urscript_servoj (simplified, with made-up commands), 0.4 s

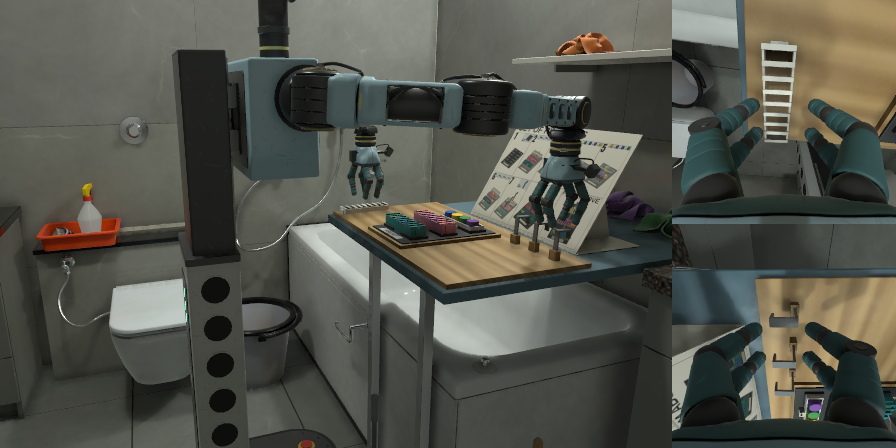R joints 87 33 -91 59 -91 87 26, 601 -250 99, 0 0 -100, -100 0 0, 44, tips 19 -30 131, 19 30 131, -19 30 131, -19 -30 131. L joints 108 73 -121 128 -94 76 -29, 373 268 74, 0 -1 -100, 12 -99 1, 50, tips 18 33 131, 19 -33 131, -19 -33 131, -19 33 131. Torso joints 724. Base. Camera -218 -1133 380, 32 91 -26, 94 -34 0
right: servoj([1.5203, 0.5729, -1.5876, 1.0343, -1.5846, 1.5118, 0.4590])
right: rq_move(156)
right: set_thumb([0.019, -0.030, 0.131])
right: set_index([0.019, 0.030, 0.131])
right: set_middle([-0.019, 0.030, 0.131])
right: set_ring([-0.019, -0.030, 0.131])
left: servoj([1.8834, 1.2743, -2.1058, 2.2277, -1.6368, 1.3194, -0.5115])
left: rq_move(141)
left: set_thumb([0.018, 0.033, 0.131])
left: set_index([0.019, -0.033, 0.131])
left: set_middle([-0.019, -0.033, 0.131])
left: set_ring([-0.019, 0.033, 0.131])
set_torso([0.724])
set_base([0.000, 0.000, 0.0000])

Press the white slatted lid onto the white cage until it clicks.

right: servoj([1.5204, 0.5732, -1.5879, 1.0356, -1.5852, 1.5115, 0.4600])
right: rq_move(155)
right: set_middle([-0.019, 0.029, 0.131])
right: set_ring([-0.019, -0.029, 0.131])
left: servoj([1.8435, 1.2886, -2.1291, 2.2097, -1.6873, 1.2834, -0.5747])
left: rq_move(142)
left: set_thumb([0.018, 0.034, 0.131])
left: set_ring([-0.019, 0.034, 0.131])
set_base([0.000, 0.000, -0.0004])
